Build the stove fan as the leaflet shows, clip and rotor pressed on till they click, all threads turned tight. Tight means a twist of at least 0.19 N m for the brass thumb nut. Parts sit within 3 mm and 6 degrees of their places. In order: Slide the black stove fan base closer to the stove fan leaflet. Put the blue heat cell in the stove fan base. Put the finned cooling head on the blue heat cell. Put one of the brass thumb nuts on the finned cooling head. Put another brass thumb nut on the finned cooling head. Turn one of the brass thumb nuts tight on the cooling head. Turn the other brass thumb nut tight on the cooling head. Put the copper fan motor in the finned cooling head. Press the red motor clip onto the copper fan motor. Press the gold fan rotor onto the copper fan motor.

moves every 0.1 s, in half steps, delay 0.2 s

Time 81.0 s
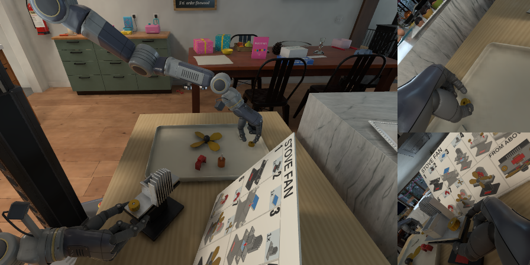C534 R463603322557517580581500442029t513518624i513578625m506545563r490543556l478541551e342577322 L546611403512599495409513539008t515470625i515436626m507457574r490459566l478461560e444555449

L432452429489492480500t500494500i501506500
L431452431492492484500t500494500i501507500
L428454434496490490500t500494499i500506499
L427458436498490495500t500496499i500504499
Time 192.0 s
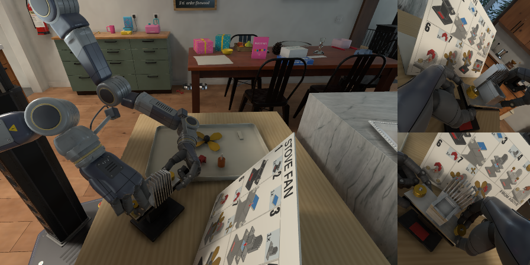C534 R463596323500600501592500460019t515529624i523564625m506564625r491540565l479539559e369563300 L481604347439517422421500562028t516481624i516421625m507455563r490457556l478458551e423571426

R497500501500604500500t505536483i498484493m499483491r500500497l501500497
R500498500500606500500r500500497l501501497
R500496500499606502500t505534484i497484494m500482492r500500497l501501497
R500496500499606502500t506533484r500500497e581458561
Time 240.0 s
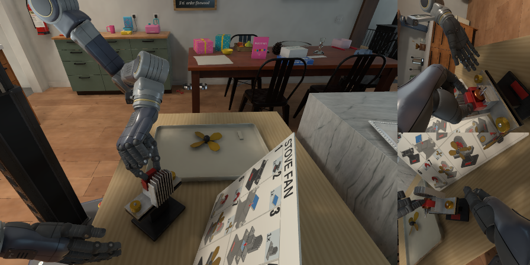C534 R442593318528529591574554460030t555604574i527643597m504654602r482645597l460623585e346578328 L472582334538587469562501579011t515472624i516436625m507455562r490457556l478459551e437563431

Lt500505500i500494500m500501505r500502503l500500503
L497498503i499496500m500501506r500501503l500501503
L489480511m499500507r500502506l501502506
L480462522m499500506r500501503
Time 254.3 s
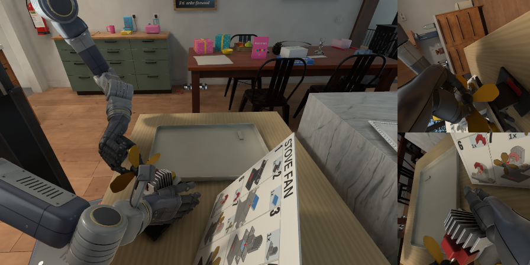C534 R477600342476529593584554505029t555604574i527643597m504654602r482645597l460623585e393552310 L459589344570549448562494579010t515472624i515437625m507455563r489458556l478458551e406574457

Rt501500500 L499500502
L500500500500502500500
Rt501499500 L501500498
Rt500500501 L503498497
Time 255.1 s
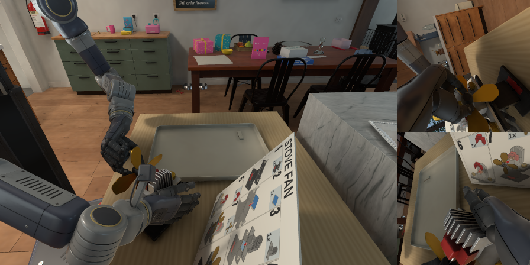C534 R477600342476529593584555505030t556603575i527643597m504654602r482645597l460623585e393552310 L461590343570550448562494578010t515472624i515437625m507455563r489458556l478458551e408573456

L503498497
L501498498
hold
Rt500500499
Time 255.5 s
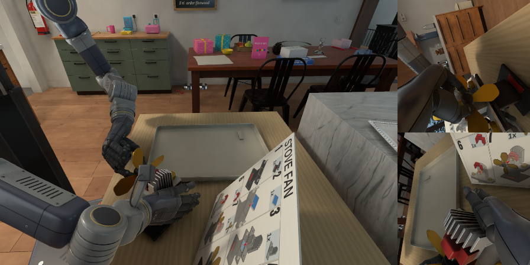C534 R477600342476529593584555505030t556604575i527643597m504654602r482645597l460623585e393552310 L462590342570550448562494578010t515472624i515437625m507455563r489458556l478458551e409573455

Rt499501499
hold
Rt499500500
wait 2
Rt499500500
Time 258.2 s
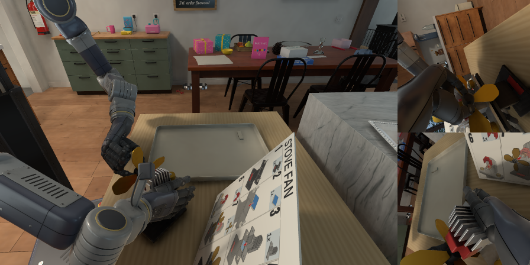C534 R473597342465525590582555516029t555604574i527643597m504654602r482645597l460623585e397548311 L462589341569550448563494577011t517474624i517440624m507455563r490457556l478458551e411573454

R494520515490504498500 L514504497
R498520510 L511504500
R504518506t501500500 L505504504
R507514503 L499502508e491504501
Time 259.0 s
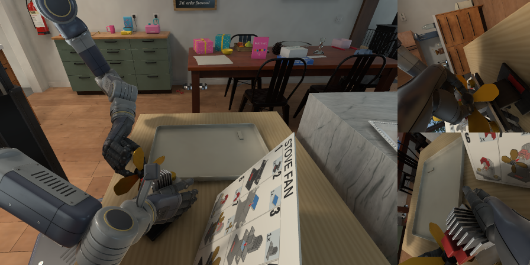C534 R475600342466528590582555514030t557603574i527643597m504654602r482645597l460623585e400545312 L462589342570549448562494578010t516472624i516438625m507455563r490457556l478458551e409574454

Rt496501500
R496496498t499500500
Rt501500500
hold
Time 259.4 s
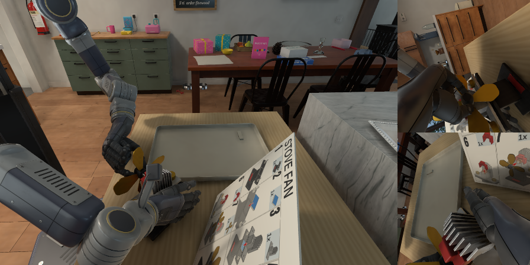C534 R477600341467529590583554513029t554604574i527643597m504654602r482645597l460623585e402543313 L462590342570549448562494578010t515472624i516438625m507455563r490457556l478458551e408574455

Lt504468488i505530486
L496498505t501489497i501511496
Rt501500500 L500498506t500501500i500499500
Lt500502500i500498500
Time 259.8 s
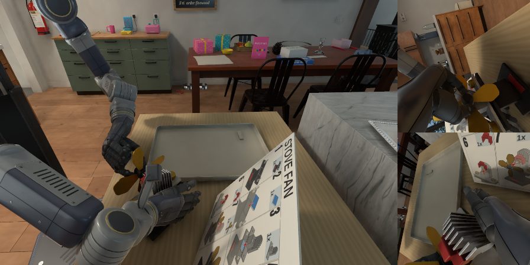C534 R477600341467529590583554512029t556604574i527643597m504654602r482645597l460623585e402543313 L462590342570549448562494578011t515473624i516438625m507455563r490457556l478458551e408574455

R497496503 Lt500503500i500497500
Rt499500500 Lt500503500i500497500
Lt500506500i500491500m500501505r500502503l501502502
Rt499500500 L497500501t500504500i500493500m500501506r500503504l500501503
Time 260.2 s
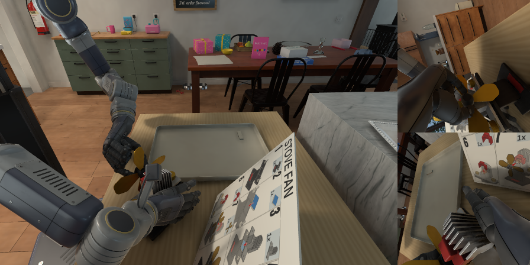C534 R477600341467529590583554512030t557603574i527643597m504654602r482645597l460623585e402542313 L462589343570549448562495578016t515476624i516434625m507455563r490457556l478458551e408574455

Lm500500506r500502507l501502506
Lm500500506
Rt499501500 Lm500500505r500501503l500500503
Rt501500500 Lt500499500r500500502l500500502
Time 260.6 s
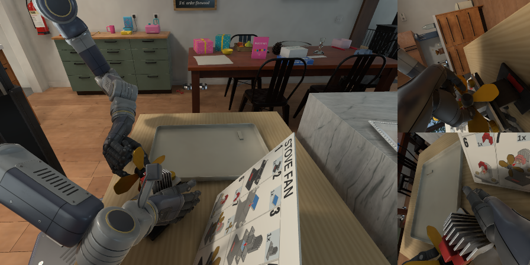C534 R477600341467529590583554512030t556603574i527643597m504654602r482645597l460623585e402542313 L462590343570549448562494578023t515480624i516427625m507456569r490460562l478460556e408574455

Rt501500500 Li499500500m500500502r500500502
R494498498500502500500t500500501 L495498502
R485498483500506500500t499500500 L491494507l501500501
R473496470500510500500 L485490511r500500501
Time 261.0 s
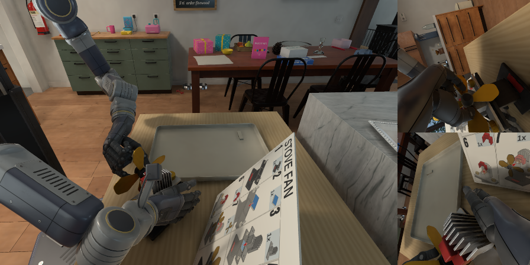C534 R477600341468529590583554512030t557604574i527643597m504654602r482645597l460623585e402542313 L462590343570549448562494578022t515479624i515427625m507456574r490460565l478461559e408574455

R463492468500518500500 L475484518
R459490475501524498500 L471478525
R453488479501528498500e404564487 L466472536
R450486480500530500500 L461466549
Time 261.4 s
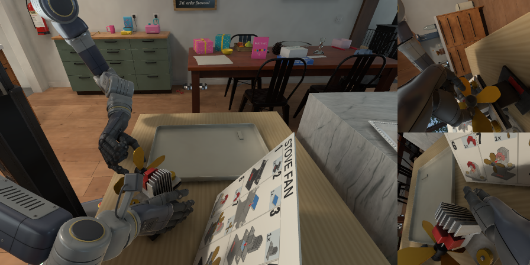C534 R470599334480530593584554501030t555604574i527643597m504654602r482645597l460623585e384558307 L457586347570549448562494578022t515479624i515427625m507456574r490460566l479461559e405573459

R446486478502532501500 L459464553
R441484476503532499500 L464466550e518460568
R439484475501530498500 L473472541e529454561
R444486479500528500500 L479480530e519464544
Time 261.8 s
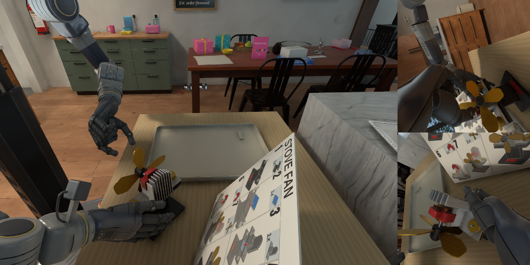C534 R459596329504529596581555480030t555604574i527643597m504654602r482645597l460623585e361571311 L449579358570549448562494578022t515479624i515427625m507456574r490460566l479461559e405566474

R453488483500522500500 L488488519e505480524
R462492487500514500500 Le500494506
R476494490500508500500
L498500499
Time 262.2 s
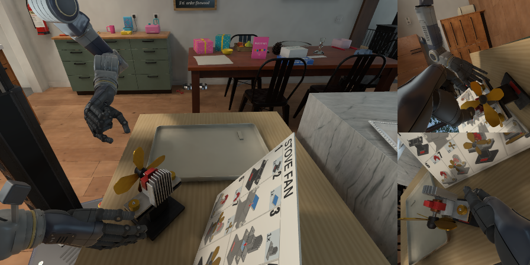C534 R449594324521529593576554465030t555604574i527643597m504654602r482645597l460623585e349576321 L446576362570549448562495578022t515479624i515427625m507456574r490460566l479461559e407561480

hold
hold
hold
hold
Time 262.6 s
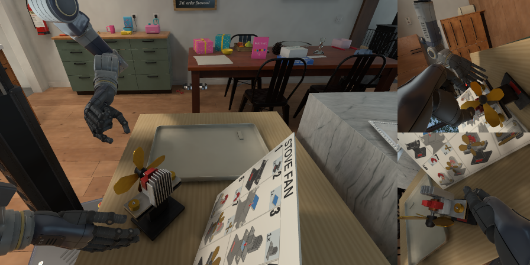C534 R449593324523529593576555464030t555604574i527643597m504654602r482645597l460623585e348577323 L446576362570549448562495578022t515479624i515427625m507456574r490460566l479461559e407561480

hold
hold
R499498502
hold
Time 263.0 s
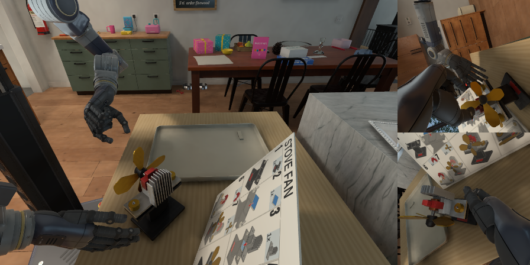C534 R449593324523529593576555464030t555604574i527643597m504654602r482645597l460623585e348577322 L446576362570549448562495578022t515479624i515427625m507456574r490460566l479461559e407561480

hold
R497500501
hold
hold
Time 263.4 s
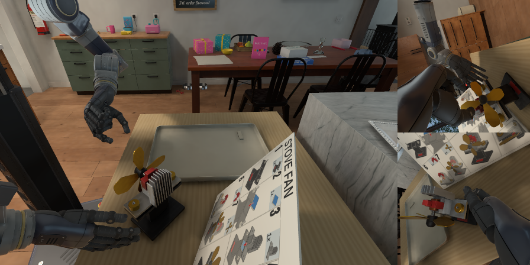C534 R449593324522529593576555464030t555604574i527643597m504654602r482645597l460623585e348577322 L446576362570549448562495578022t515479624i515427625m507456574r490460566l479461559e407561480

done
